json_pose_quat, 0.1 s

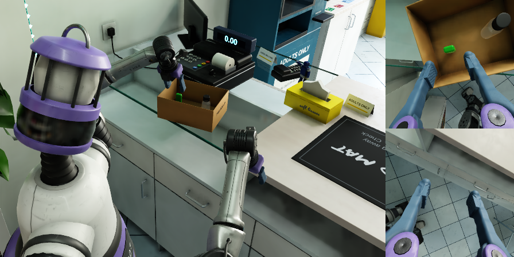R 506 217 126, 27 42 -86, 84 -55 0, 64. L 289 708 142, 20 38 -90, 88 -47 0, 49. Camera 274 -612 877, 6 81 -58, 100 -4 4
{"right": {"position": [0.506, 0.217, 0.126], "rotation": [0.124, -0.849, -0.460, -0.229], "gripper": 0.064}, "left": {"position": [0.289, 0.708, 0.142], "rotation": [0.112, -0.837, -0.501, -0.189], "gripper": 0.049}}

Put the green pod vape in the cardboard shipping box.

{"left": {"position": [0.284, 0.697, 0.175], "rotation": [0.112, -0.838, -0.501, -0.186]}}
